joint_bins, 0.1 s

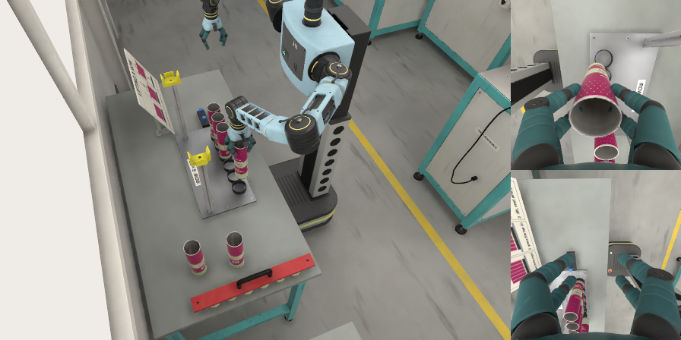R joints 73 107 -74 129 -87 86 22, 314 -417 1071, 0 0 -100, -100 0 0, 59, tips 19 -38 131, 19 38 131, -19 38 131, -19 -38 131. L joints 95 47 -113 120 -96 72 73, 389 155 978, -1 1 -100, 100 0 -1, 39, tips 19 27 130, 19 -28 130, -19 -28 131, -19 27 131. Torso joints 801. Base. Camera 653 1019 2079, -21 -55 -81, -94 35 0

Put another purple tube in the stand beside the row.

128 128 128 128 128 128 128 136 128 128 128 128 128 128 128 128 128 128 128 128 126 113 131 117 131 128 132 54 128 128 128 128 128 128 128 128 128 128 128 128 128 128 128 128
